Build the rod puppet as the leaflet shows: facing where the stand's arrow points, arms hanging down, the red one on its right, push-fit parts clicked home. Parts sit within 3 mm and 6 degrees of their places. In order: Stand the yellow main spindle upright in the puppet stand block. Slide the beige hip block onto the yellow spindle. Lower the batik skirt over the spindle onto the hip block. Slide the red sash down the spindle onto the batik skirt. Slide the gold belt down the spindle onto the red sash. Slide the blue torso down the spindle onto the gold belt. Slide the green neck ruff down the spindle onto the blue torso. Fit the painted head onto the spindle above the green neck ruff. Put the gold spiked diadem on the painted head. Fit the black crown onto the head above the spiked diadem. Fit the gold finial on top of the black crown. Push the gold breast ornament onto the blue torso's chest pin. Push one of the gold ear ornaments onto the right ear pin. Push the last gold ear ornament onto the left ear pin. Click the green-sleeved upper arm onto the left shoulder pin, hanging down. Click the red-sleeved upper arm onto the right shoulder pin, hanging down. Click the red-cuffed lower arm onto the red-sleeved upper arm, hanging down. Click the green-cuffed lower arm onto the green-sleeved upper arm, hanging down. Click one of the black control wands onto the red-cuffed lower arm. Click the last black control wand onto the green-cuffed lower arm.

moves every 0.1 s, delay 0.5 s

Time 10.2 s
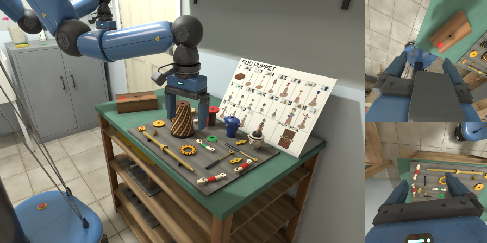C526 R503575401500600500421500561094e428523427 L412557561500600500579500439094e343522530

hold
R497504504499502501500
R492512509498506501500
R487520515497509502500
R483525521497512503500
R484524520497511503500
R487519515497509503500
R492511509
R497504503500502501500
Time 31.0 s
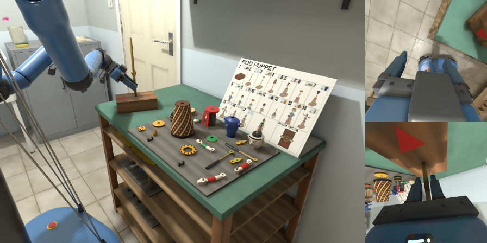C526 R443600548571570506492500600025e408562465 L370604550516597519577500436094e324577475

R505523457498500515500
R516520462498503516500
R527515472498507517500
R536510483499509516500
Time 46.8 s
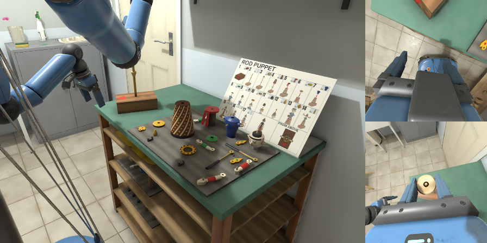C526 R441544550461572558583499557045e456537445 L405604505516597519577500436094e359577429

R500533499
R500528500
R500520500
R500513499
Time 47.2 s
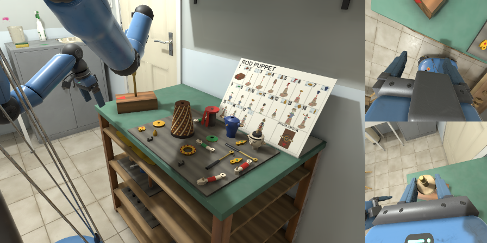C526 R441559550461572558582499557045e456542442 L405604505516597519577500436094e359577429

R500511499
R500509500
R500505500
hold
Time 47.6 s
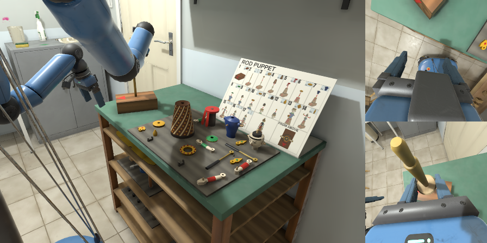C526 R441573550461572558582499557045e455546438 L405604505516597519577500436094e359577429

hold
R500501500500500500516
hold
hold
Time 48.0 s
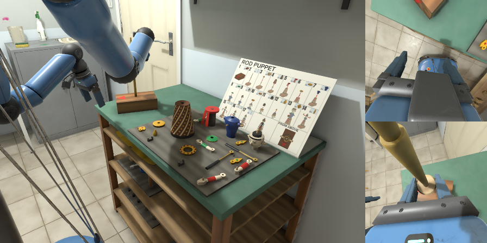C526 R441577550461572558582499557045e455547438 L405604505516597519577500436094e359577429

hold
hold
hold
hold
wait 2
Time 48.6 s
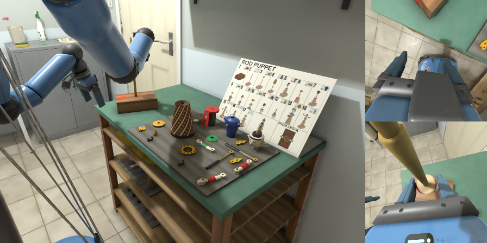C526 R441578550461572558582499557060e455547437 L405604505516597519577500436094e359577429

hold
R502489496
R506478491
R511477481502500501500
R515480472505500503500
R519484464508499506500
R522487459509499507523
R523489457509499507500
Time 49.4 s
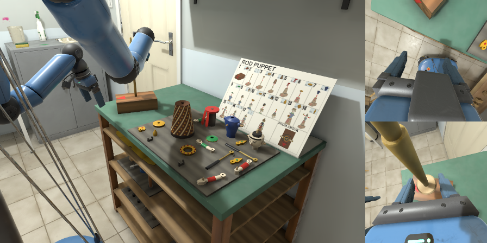C526 R441576550461572558583499556061e455547437 L405604505516597519577500436094e359577429

R523490457509498507500
R524492457508499506500
R525493458506501505500
R528498459503502503500
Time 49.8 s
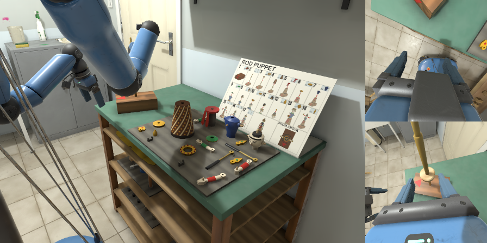C526 R447566538458565563582499557061e459556427 L405604505516597519577500436094e359577429

R531504461499504500500
R531510467494506497500
R531516474490508494500
R531520479487508493500
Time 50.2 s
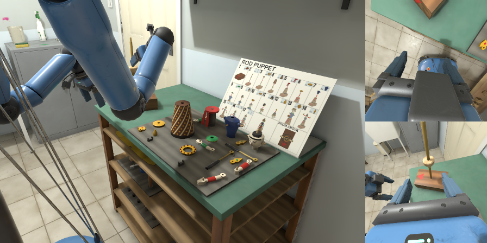C526 R458562519452552570582499557084e462567410 L405604505516597519577500436094e359577429

R531523480486508493500
R533523476490508495500
R535521470494506497500
R535518466500503500500
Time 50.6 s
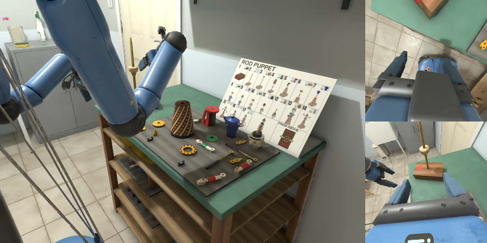C526 R470563502456553573586500552084e463571398 L405604504516597519577500436094e359577429

R532516466504501502500
R526516471506500502500
R521516478506500502500
R513517488504500502500
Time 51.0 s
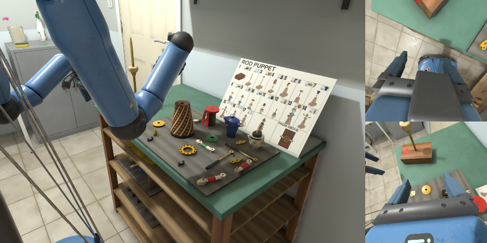C526 R484573492471568567591500541084e464572395 L405604505516597519577500436094e359577429

R506517496502500501500
R502511499
R501503500
hold
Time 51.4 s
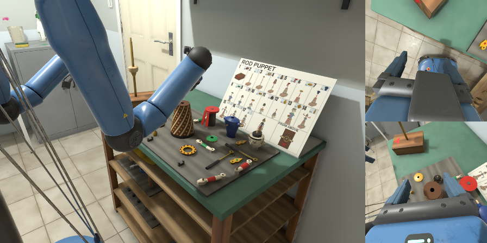C526 R498580478471565570592499538084e464575385 L405604504516597519577500436094e359577429

hold
hold
hold
hold
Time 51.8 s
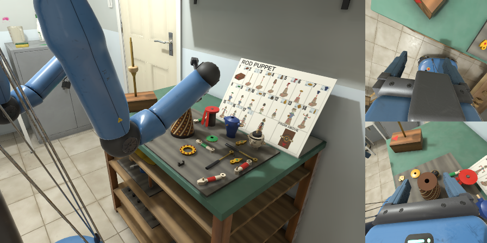C526 R502587474470562573592500539084e462575382 L405604505516597519577500436094e359577429

R498507503
R496513507
R496513507500500501500
R498511505
R498510504
R498509503
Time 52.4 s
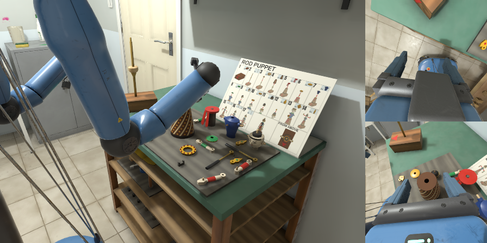C526 R502587474470562573592500538084e462575382 L405604505516597519577500436094e359577429

R499505502
hold
hold
R500499499500500500460
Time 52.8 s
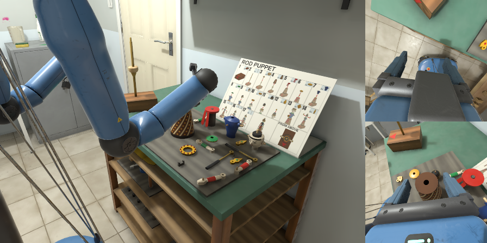C526 R501593477469561573592500538084e462575382 L405604505516597519577500436094e359577429

R500499499500500500460
R500500500500500500460
hold
R500500500500500500460
R500500500500500500460
R500500500500500500490
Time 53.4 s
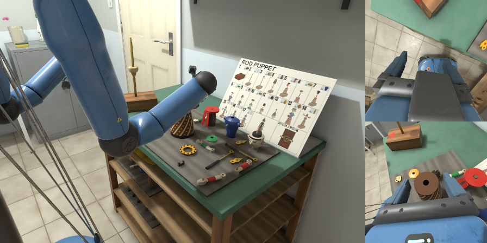C526 R500595478469561573592500538084e461575382 L405604505516597519577500436094e359577429

R500499500500500500490
R500499500500500500490
hold
hold
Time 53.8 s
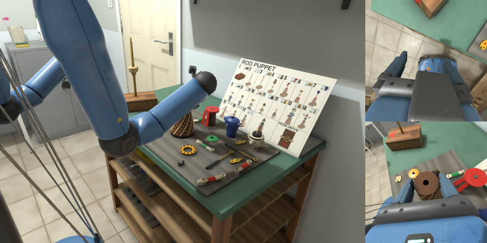C526 R500595478469561573592501538064e461575382 L405604505516597519577500436094e359577429

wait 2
R499489500
R498477501
R494469505
R490465511500499500500
R484461517500497500500
R480458521500496500500
R479457522500496500500
R479457522501497500500
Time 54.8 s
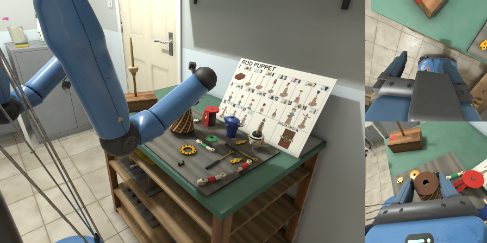C526 R500590478470562573592500538064e462575383 L405604505516597519577500436094e359577429

R479457522501497500500
R479457522500497500500
R479457522500496500500
R479457522500496501500
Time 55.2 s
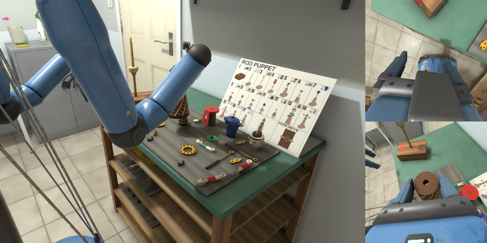C526 R494573485467562571591500541064e466573390 L405604505516597519577500436094e359577429

R479457522500497501500
R479457521501497500500
R479457521501497500500
R479457522500497500500
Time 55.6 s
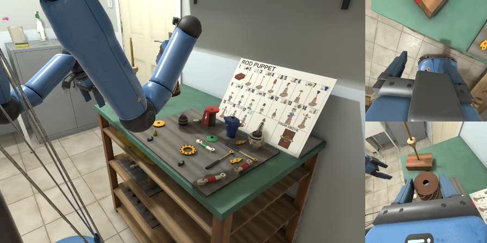C526 R485554495464562570589500545064e471568403 L405604505516597519577500436094e359577429

R480457522500497500500
R480458521500497500500
R481463519501497500500
R483469517501498500500
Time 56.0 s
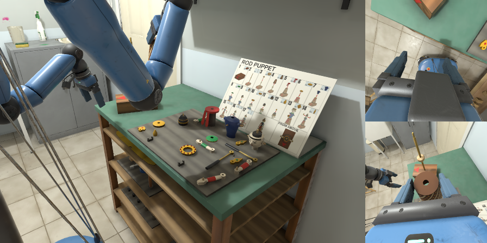C526 R475535505460561568587500550064e474559418 L405604505516597519577500436094e359577429

R486479516
R488489514500499500500
R493496509
R498500503
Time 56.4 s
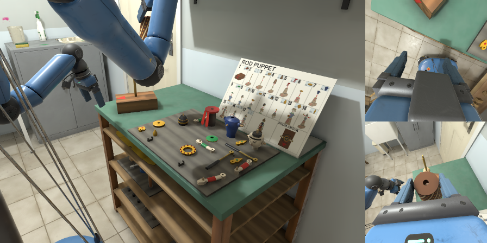C526 R466516515457562566584500554064e474545434 L405604505516597519577500436094e359577429

hold
hold
hold
hold
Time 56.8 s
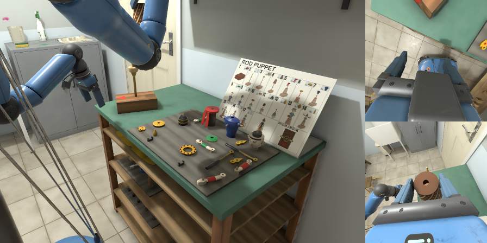C526 R460506522456562565583500556064e472537442 L405604505516597519577500436094e359577429

hold
hold
hold
hold
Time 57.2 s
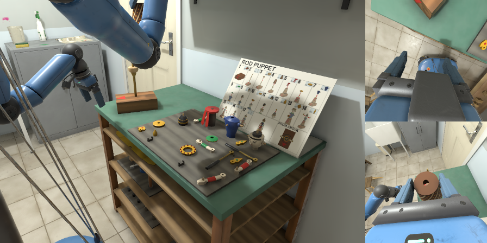C526 R459507523455562565583500556064e471536442 L405604505516597519577500436094e359577429

hold
R492499511
R484499522
R478498530
R475498535
R473498536
R475499535
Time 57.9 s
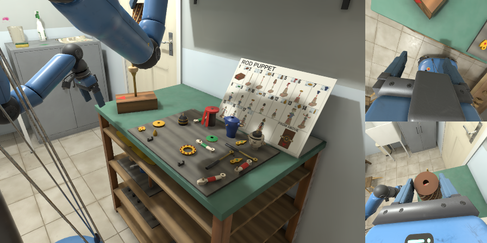C526 R459507524455561565583500556064e472536442 L405604505516597519577500436094e359577429

R480507529
R485518520
R492529510
R498536503
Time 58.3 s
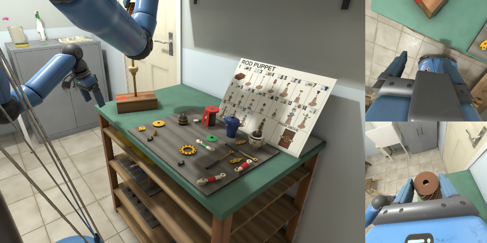C526 R449506538455562564582501557064e466531447 L405604505516597519577500436094e359577429

R500538500
R500538499
R500537499
R500534500
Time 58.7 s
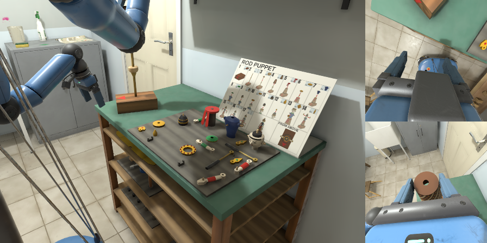C526 R441512549455562565582500557064e459526451 L405604505516597519577500436094e359577429

R500525500
R500515499
R500509499
R500506500
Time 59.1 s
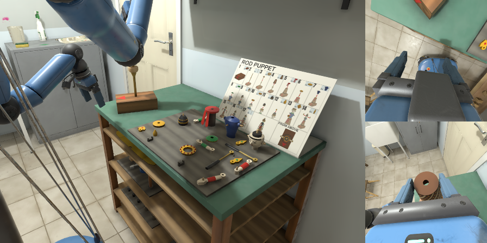C526 R441529549455562565583500556064e458535446 L405604505516597519577500436094e359577429

R500506500
R500506499
R500506499
R500507500
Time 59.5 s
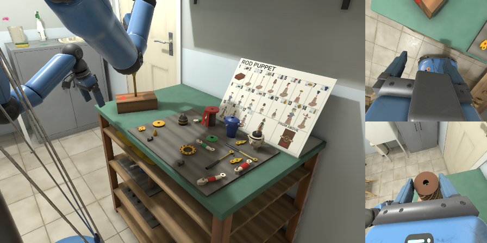C526 R441539550455562565583500556064e458541442 L405604505516597519577500436094e359577429

R500508500
R500509500
R500509500
R500509499
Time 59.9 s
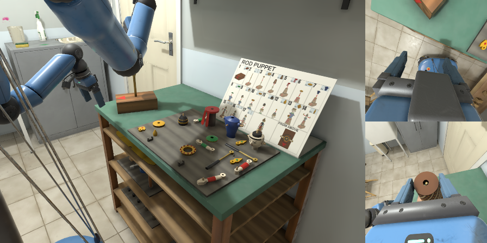C526 R441542549455562565583500556064e458542441 L405604505516597519577500436094e359577429

hold
R500501500
hold
hold
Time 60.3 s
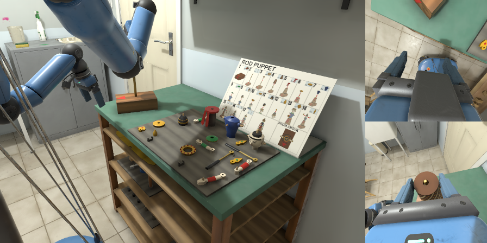C526 R441546550455561565583500556064e458543440 L405604505516597519577500436094e359577429

R499510499
R499520499
R500528500
R500531500
R500533499
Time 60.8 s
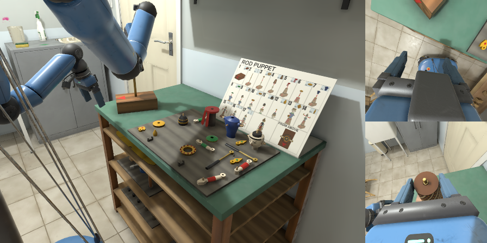C526 R441548550455562565583500556064e458544439 L405604505516597519577500436094e359577429

R500532499
R500527500
R500519500
R500514499
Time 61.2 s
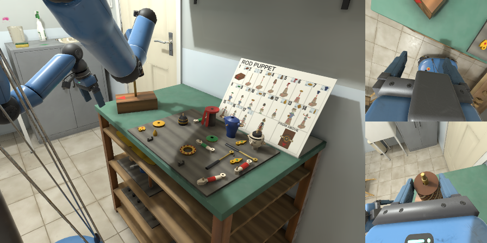C526 R441555550455562565582500557064e457547437 L405604505516597519577500436094e359577429

R500510499
R500509500
R500508500
R500504500
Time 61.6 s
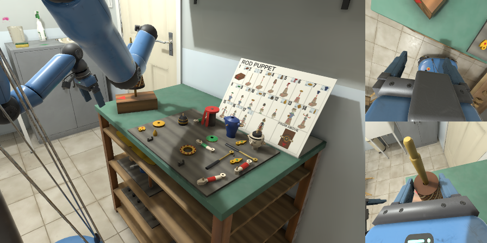C526 R441569550455561565583500556064e457550434 L405604505516597519577500436094e359577429

hold
hold
R500501500500500500513
R500500500
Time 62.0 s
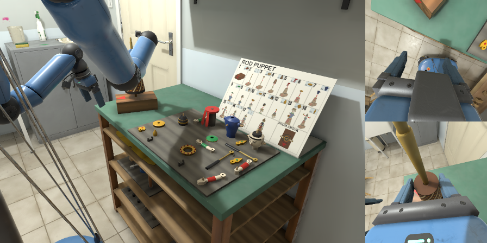C526 R441575550455562565583500556064e457551433 L405604505516597519577500436094e359577429

hold
hold
hold
hold
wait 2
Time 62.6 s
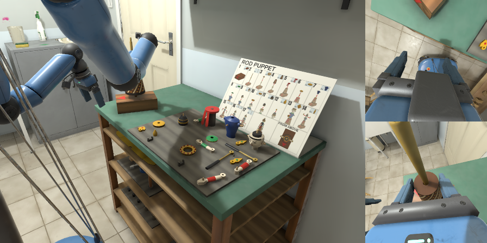C526 R441576550455561565583500556064e457551433 L405604505516597519577500436094e359577429

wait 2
R503489495
R508479490
R517477486
R525478482500499500500
R533480478499498500500
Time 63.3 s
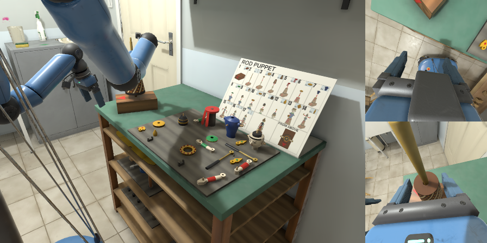C526 R441576550455561565583500556077e457551433 L405604505516597519577500436094e359577429

R539483476499498500500
R542485475499498500500
R542487475499498499505
R543490475499498499500
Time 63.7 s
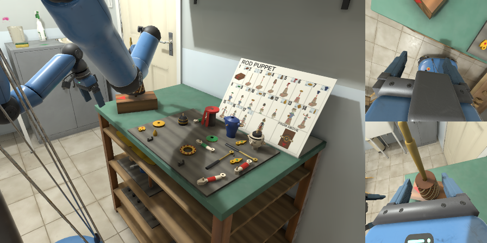C526 R446568545455561565583500556077e458553431 L405604505516597519577500436094e359577429

R543495475499498499500
R544502475499498499500
R544508475498499499500
R543513475498499499500
